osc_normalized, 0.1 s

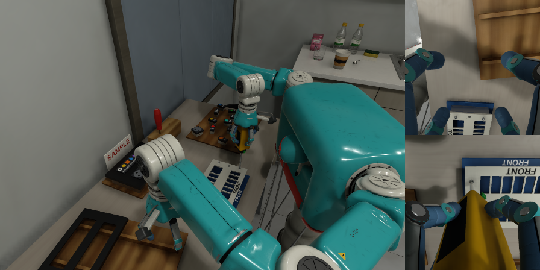R 265 -121 203, 1 -1 -100, 94 35 0, 35, tips 0 -24 122, 25 0 122, 0 25 122, -24 0 122. L 491 271 247, -1 -1 -100, 91 41 -1, 76, tips 0 45 123, 44 0 123, 0 -45 123, -44 0 123. Base. Camera 419 612 757, -1 -81 -59, -100 1 0

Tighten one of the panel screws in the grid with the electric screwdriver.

[0.000, 0.000, 0.000, 0.000, 0.000, 0.000, 0.68, 0.000, 0.000, 0.000, 0.000, 0.000, 0.000, 0.000, 0.000, 0.000, 0.000, 0.000, 0.000, 0.000, 0.000, 0.000, 0.000, 0.000, 0.000, -0.21, 0.000, 0.000, 0.000, 0.000, 0.000, 0.000, 0.000, 0.000, 0.000, 0.000, 0.000, 0.000, 0.000, 0.000, 0.000]
